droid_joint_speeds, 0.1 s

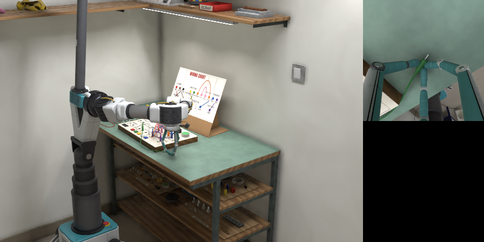R joints 119 72 -120 121 -87 79 26, 406 -279 844, -1 4 -100, -94 -34 0, 8, tips 0 -15 199, 5 5 198, -7 5 198. Torso joints 273. Base. Camera -1061 -2292 1935, 57 75 -34, 79 -61 0

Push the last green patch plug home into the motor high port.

[0.26, -0.08, 0.27, 0.09, 0.23, 0.36, 0.42, 1.00, 0.000, 0.000, 0.000, 0.000, 0.000, 0.000, 0.000, 0.000, 0.000, 0.000, 0.000, 0.000, 0.00]
